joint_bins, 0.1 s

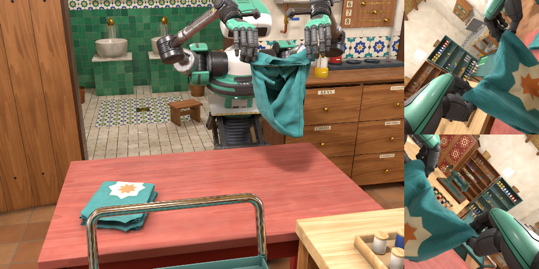R joints 125 28 -75 68 70 -70 24, 697 -114 422, 37 0 -93, 89 28 36, 0, tips 17 43 122, 22 59 126, 3 57 125, -12 52 122, -28 54 109. L joints 126 25 -75 60 83 -67 1, 700 90 425, 37 0 -93, -78 55 -31, 0, tips 17 -46 121, 23 -61 126, 5 -53 123, -13 -53 122, -27 -55 109. Torso joints 174. Base. Camera 1876 -392 644, -93 10 -36, 12 99 -1

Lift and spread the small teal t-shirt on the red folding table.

128 127 128 127 128 128 127 1 128 128 128 128 128 128 128 128 128 128 128 128 128 128 128 128 128 128 128 127 128 129 0 128 127 128 128 128 128 128 128 128 128 129 128 128 129 128 128 128 128 128
